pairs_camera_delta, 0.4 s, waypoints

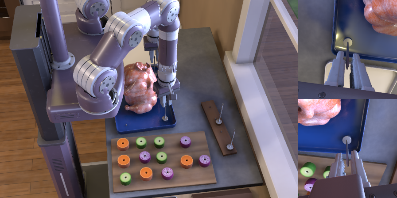R 70 13 1658, 1 65 76, 91 -33 27, 16. L 26 -185 1835, 1 65 76, -99 10 -7, 16. Base. Camera 2195, 0 -65 -76

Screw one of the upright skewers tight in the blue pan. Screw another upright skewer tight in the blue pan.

R: position x=+0 y=+0 z=+1 rotation rx=-0.5 ry=-32.8 rz=-38.9 | L: position x=+0 y=+0 z=+1 rotation rx=-0.9 ry=-33.0 rz=-38.8 | base forward=+0 left=+0 turn_left=+0.0
